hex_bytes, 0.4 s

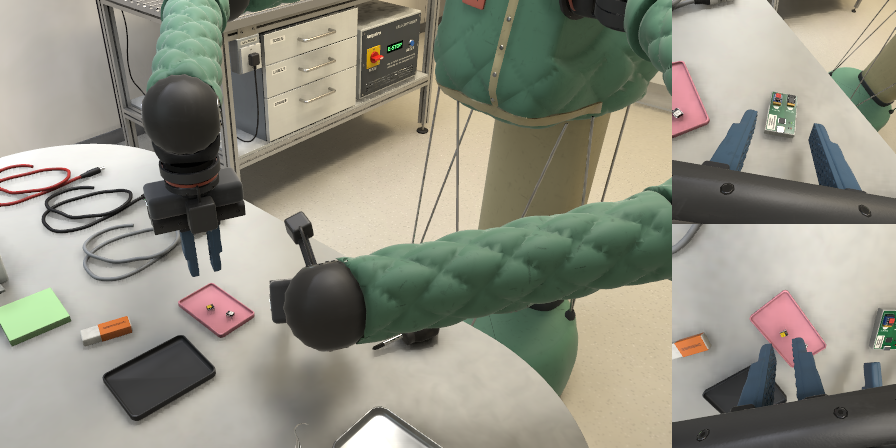R -169 497 653, 0 100 1, 92 -1 40, 18. L -27 530 635, -11 59 80, 99 -1 14, 52. Camera 577, 0 56 83, 100 -1 0

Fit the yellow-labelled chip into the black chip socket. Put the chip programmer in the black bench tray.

7AA7E99418157F967FD6E7E480583E8148227DC86E
